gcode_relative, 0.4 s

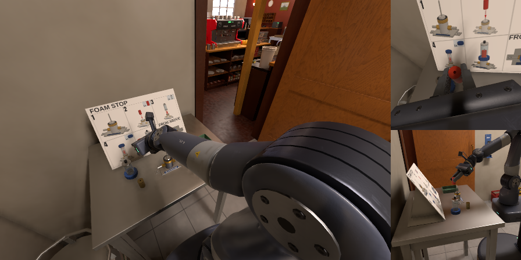R 491 141 180, 75 37 -54, 44 -90 -1, 23. Camera 18 117 580, 70 -33 -63, -43 -91 0

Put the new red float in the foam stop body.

G91 G1 X-9.4 Y-36.9 Z-0.3 A-3.0 B5.6 C1.6 S0.3
